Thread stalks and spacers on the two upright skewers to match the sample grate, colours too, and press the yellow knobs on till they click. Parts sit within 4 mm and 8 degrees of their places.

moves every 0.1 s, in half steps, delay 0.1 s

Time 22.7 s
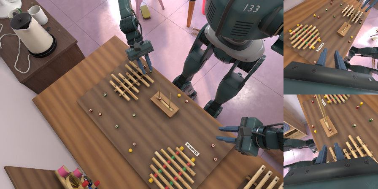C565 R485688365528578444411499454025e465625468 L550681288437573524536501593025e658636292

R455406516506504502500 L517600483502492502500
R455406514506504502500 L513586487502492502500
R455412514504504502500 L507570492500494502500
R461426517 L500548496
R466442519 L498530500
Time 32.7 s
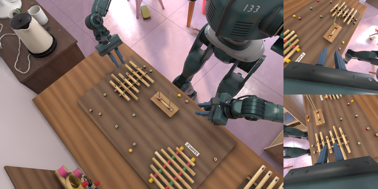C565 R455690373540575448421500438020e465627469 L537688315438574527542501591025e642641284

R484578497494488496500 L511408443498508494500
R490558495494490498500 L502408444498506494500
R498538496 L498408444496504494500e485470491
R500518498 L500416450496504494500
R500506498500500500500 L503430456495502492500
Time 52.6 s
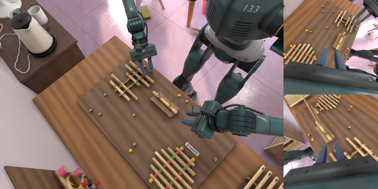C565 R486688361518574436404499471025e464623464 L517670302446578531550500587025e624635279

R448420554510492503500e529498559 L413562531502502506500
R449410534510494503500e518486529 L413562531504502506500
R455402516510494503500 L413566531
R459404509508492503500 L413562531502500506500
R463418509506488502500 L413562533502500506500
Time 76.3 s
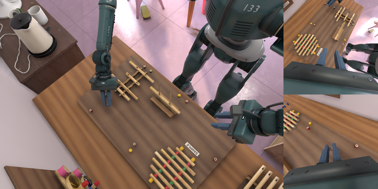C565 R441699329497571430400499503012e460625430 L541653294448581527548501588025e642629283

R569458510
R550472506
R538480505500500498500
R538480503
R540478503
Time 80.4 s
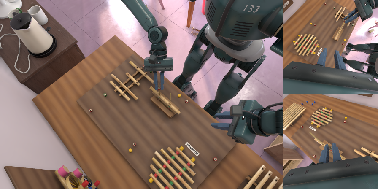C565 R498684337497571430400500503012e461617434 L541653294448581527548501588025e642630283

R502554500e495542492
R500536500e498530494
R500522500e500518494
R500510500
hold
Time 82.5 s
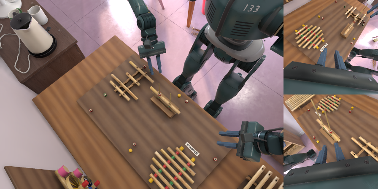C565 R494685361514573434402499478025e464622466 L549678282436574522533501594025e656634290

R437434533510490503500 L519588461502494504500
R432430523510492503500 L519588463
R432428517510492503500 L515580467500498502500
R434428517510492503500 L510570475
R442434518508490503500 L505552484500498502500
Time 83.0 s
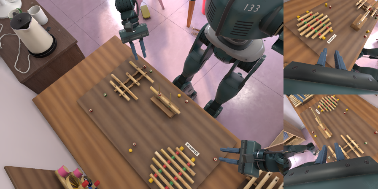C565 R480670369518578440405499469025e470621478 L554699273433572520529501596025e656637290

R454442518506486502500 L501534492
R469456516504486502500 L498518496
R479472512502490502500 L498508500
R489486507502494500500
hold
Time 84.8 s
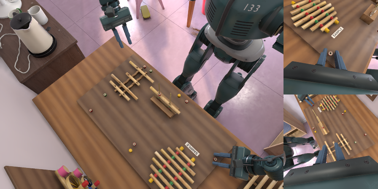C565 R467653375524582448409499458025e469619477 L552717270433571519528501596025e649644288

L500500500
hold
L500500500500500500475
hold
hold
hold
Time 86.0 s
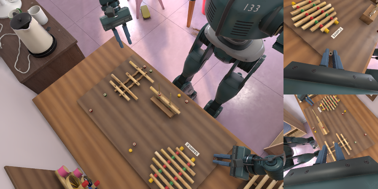C565 R467653375524582448409499458025e469619477 L552716270433571519528501596013e650643288

L488440531
L472434550
L459434563
L450440570
L448444572e477490486
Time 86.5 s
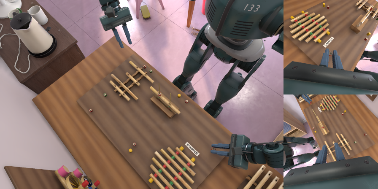C565 R467653375524582448409499458025e469619477 L546701280432571519528501596013e652639289

Re502496500 L446446574
L444446574
L444446574
L444446572
L444444570
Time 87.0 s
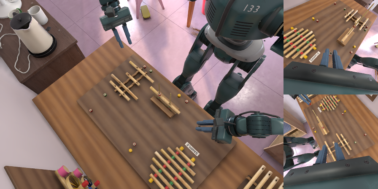C565 R467653374524582448409499458025e470618477 L533688298432571519528501596013e643637284

L446440568502500502500
L451440566e429478484
L453442562e427478488
L460450555e430480492
L466464545
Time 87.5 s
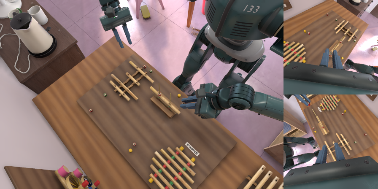C565 R467653375524582448409499458025e470618477 L519672317432570520529500596013e625634279

L478482530
L487492517
L493500508
hold
hold
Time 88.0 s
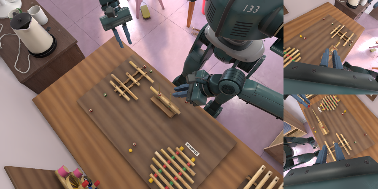C565 R467653375524582448409499458025e470618477 L512665326432570521529500596013e615632279

hold
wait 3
L494500504
L485500507
L479502508
L479506508500500498500
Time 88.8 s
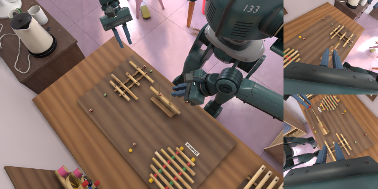C565 R467653375524582448409499458025e470618477 L510666327432570521529500596013e613632279

L486512505
L494516502
L500514500
L502510500
hold
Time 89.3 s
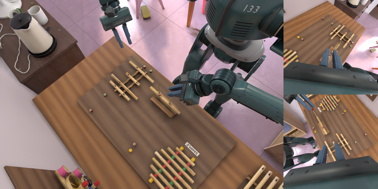C565 R467653375524582448409499458025e470618477 L507669328432570521529499596013e609633279

hold
hold
L500512500
L500528500
L500552500
L500568500
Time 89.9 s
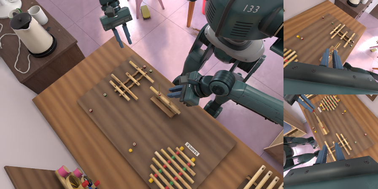C565 R467653375524582448409499458025e470618477 L507672328432571521529499596013e610635279

L500578500e500534504
L500578500e502536504
L502568500e500534506
L502554500e502528504
L500536500e500514502
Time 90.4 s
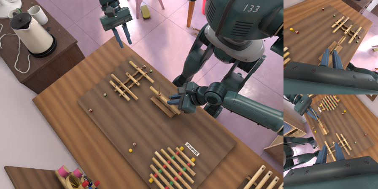C565 R467653375524582448409499458025e470618477 L507691328432571521529499596013e610645280

L500522500e496510504
L500510500
hold
hold
hold
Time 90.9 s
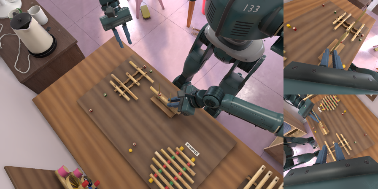C565 R467653375524582448409499458025e470618477 L507697328432571521529500596013e610647281

R500500500500500500495 L500500500500500500512
hold
hold
hold
R498502500 L502498500
R494514500498500500500 L508488499
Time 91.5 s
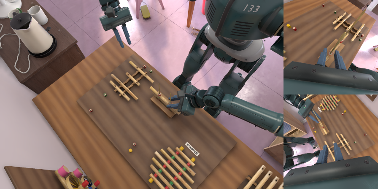C565 R467653375524582448409499458020e470618477 L507697328432571521529500596025e610647281

R488528497496498498500 L520476496500502500500
R478554494492498495500 L549466488500508502500
R469576488488498495500 L576460482500512502500
R463590485486494495500 L590458475500514500500
R461594485486490495500 L595458469500516498500
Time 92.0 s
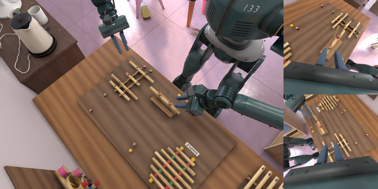C565 R463664373527578444410499456020e469622476 L517690325433570524533500594025e621642280

R459596487488484495500 L586454459498514498500
R457596491494478498500e476520448 L568446451498512496500
R456596493496476498500 L547434442497508492500
R458594493498476500500 L527424432497504490500
R466582493498478500500 L512418429495502490500e504472502
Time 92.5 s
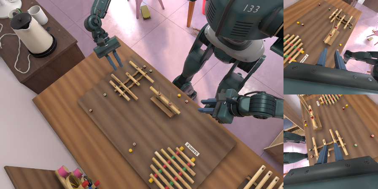C565 R452689369540572443418500442020e463629465 L537676314438573529543501590025e645634285

R474568494500482500500 L504418430495504490500e486472495
R486548495500490502500 L503426438495504490500e479476492
R494530496500496502500 L506442448495506490500e479482492
R498512498 L509460465495506492500e482486495
L508476479e490492497
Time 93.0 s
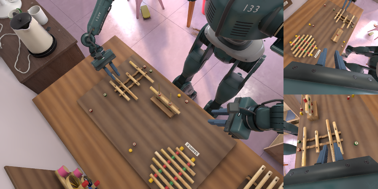C565 R446706367547571448427499432020e460636453 L540656297446579528546501589025e643627284

R500500500500500500500 L503490490498502498500e498494500
R500500500 Le500496500
L500500500
hold
hold
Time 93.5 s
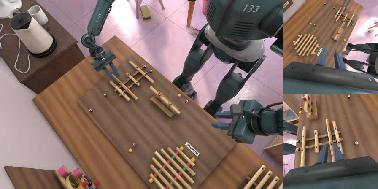C565 R446706367547571448427499432020e460637452 L541653294448581527548501588025e642626284

hold
R502512496
R507524491
R511532489
R509534489
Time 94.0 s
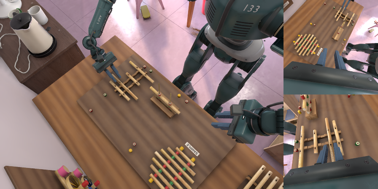C565 R447709366547571448427499432020e460638451 L541653294448581527548501588025e642626284

R507526492
R504516494
R502506498
hold
hold
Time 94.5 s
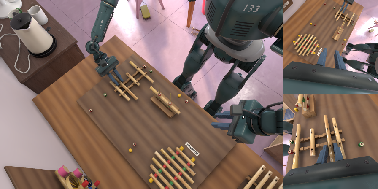C565 R449714364547571448427499432020e460641449 L541653294448581527548501588025e642626284

hold
R500500500500500500480
hold
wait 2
R500498500
R500494500
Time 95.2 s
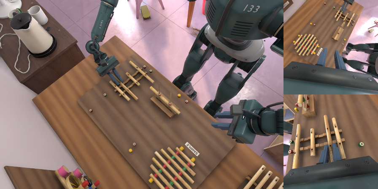C565 R449714365547571448427499432013e460641449 L541653294448581527548501588025e642626284

R500488500
R502480498
R510460495
R521430488
R534410481e500452520
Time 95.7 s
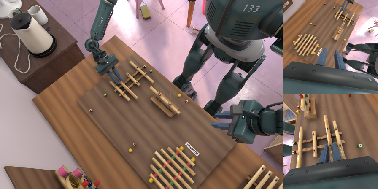C565 R449709364547571448427499432013e460639451 L541653294448581527548501588025e642626284

R542404477498500498500e503450518 Le500498500
R548404474
R552406472
R559408471
R564410471
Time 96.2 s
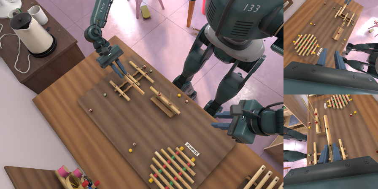C565 R461684358547571448427499432013e461627455 L541653294448581527548501588025e642626284

R570420471
R579428470e505458490
R587446469500500500500
R597466470502500500500
R594488473
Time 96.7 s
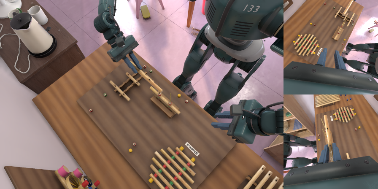C565 R481664351547571448427499432013e462616454 L541653294448581527548501588025e642626284

R582508478500498500500
R560518483
R535520491
R512514497
R504506498
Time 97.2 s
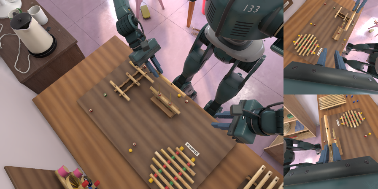C565 R500666346547572449427499432013e462613447 L541653294448581527548501588025e642626284

hold
hold
hold
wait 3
R497500492
R493500481
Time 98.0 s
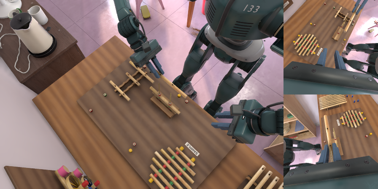C565 R500667345547572449427499431013e462613447 L541653294448581527548501588025e642626284

R490502473
R490504473
R493510481e499498482
R497516492
R498516498
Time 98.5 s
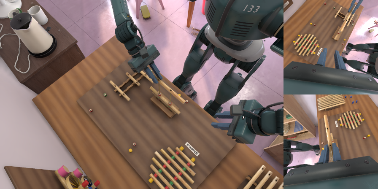C565 R498668340548572449427499431013e461613441 L541653294448581527548501588025e642626284

R500510500
R500504500
R500502500
hold
hold
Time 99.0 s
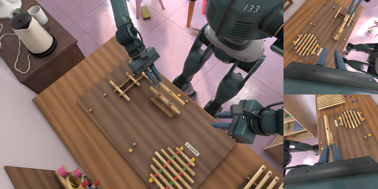C565 R498670339547572449427499431013e461614440 L541653294448581527548501588025e642626284

R500510500
R500524500
R500546500
R500564500
R500572500
R500570500
